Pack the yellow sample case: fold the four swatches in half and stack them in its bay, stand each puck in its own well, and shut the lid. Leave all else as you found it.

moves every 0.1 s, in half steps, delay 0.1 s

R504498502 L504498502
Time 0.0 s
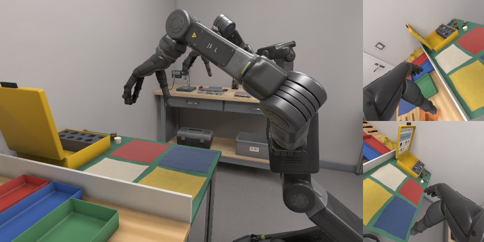C516 R516519506500600500406500534096t515488623i521606624m504606625r487607622l472604602e582500559 L476532411500600500594500467096t515512623i521394624m504394625r487393622l472396602e555520362

B500496500
B500485500
R504498504 B500469500
L507492511 B500455500
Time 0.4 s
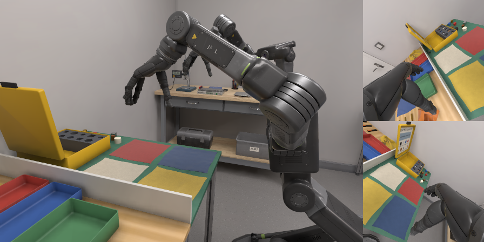C516 R517519510500600501406500534096t515488623i521606624m504606625r487607622l472604602e584500565 L478532415500600501594500467096t515512623i521394624m504394625r487393622l472396602e557520368

B500445500
B500440500
B500440500
L497502490 B500444501
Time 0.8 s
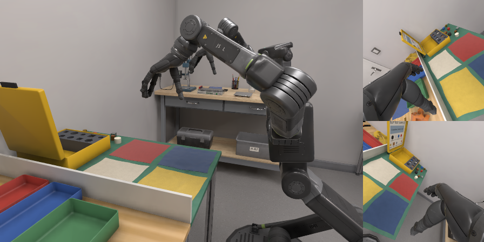C516 R526519536500600500406500534096t515488623i521606624m504606625r487607622l472604602e592500587 L487531440500600500594500466096t515512623i521394624m504394625r487393622l472396602e565520390

B500453501
B500466500
B500481499
B500494501
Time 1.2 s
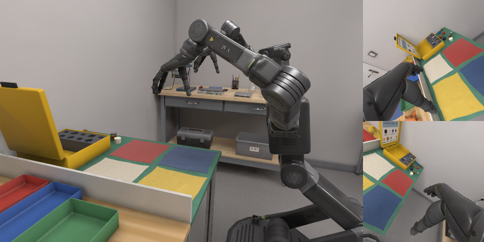C516 R532519551500600499406500534096t515488623i521606624m504606625r487607622l472604602e597500601 L492531456500600500594500467096t515512623i521394624m504394625r487393622l472396602e570520405

B500498506
B500494514
B500489521
B500484527
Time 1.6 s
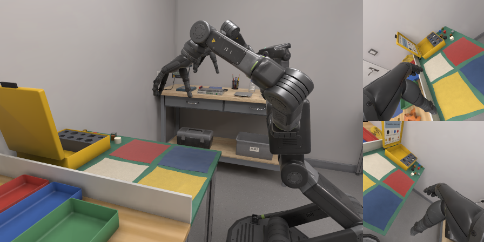C516 R530519546500600501405500530096t515488623i521606624m504606625r487607622l472604602e595500602 L494532450501600501595500470096t515512623i521394624m504394625r487393622l472396602e574520405

B501479534
B501475541
B501473547
B501470553
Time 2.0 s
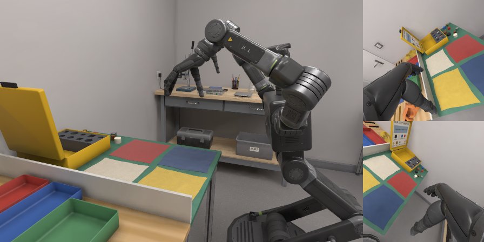C516 R530519545500600500402500519096t515488623i521606624m504606625r487607622l472604602e588500607 L505532445500600500598500481096t515512623i521394624m504394625r487393622l472396602e590520408

B502467558
B502464563
B503462567
B503458573
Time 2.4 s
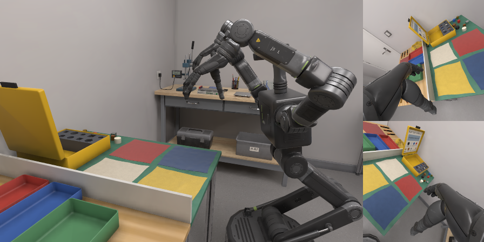C516 R530519539500600500400500499096t515488623i521606624m504606625r487607622l472604602e575500611 L526532436500600500600500502096t515512623i521394624m504394625r487393622l472396602e613520416

B503456577
B503455580
B504453583
B504452584
